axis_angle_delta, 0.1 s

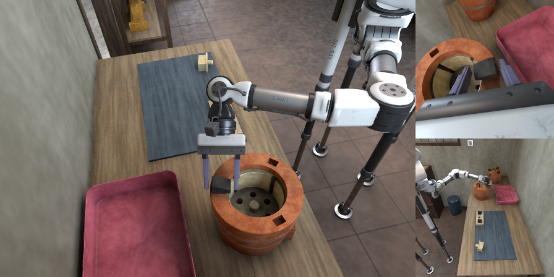R 886 -24 208, 55 51 -66, 68 -74 0, 59. Base. Camera 1158 250 834, -43 -49 -76, -71 70 -5

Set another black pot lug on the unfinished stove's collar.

position: -0.1 -0.1 2.1
